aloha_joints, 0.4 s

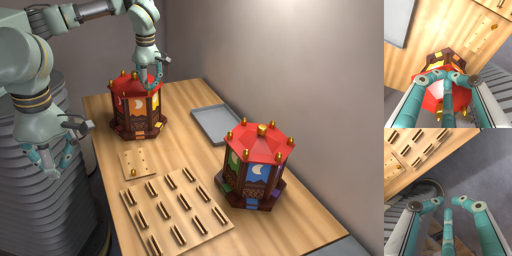R joints 117 50 -101 98 -113 121 -61, 479 -298 280, 0 0 -100, -40 -92 0, 17, tips 0 -17 146, 14 8 147, -14 9 146. L joints 105 40 -93 106 -115 113 -54, 476 188 217, 2 0 -100, 13 -99 1, 3, tips 0 7 146, 9 -5 147, -9 -6 147. Torso joints 353. Base. Camera 849 -642 713, -20 78 -60, 96 28 4
[1.828, 0.703, -1.622, 1.848, -2.015, 1.977, -0.946, 0.02, 0.000, 0.007, 0.146, 0.009, -0.005, 0.147, -0.009, -0.006, 0.147, 2.045, 0.877, -1.755, 1.710, -1.978, 2.120, -1.065, 0.12, 0.000, -0.017, 0.146, 0.014, 0.008, 0.147, -0.014, 0.009, 0.146, 0.353, 0.000, 0.000, 0.000]

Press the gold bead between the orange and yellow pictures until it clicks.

[1.848, 0.697, -1.624, 1.833, -1.998, 1.994, -0.968, 0.00, 0.000, 0.003, 0.144, 0.000, 0.000, 0.143, -0.001, 0.000, 0.143, 2.047, 0.876, -1.756, 1.708, -1.978, 2.122, -1.067, 0.12, 0.000, -0.017, 0.146, 0.014, 0.008, 0.147, -0.014, 0.009, 0.146, 0.353, 0.000, 0.000, 0.000]
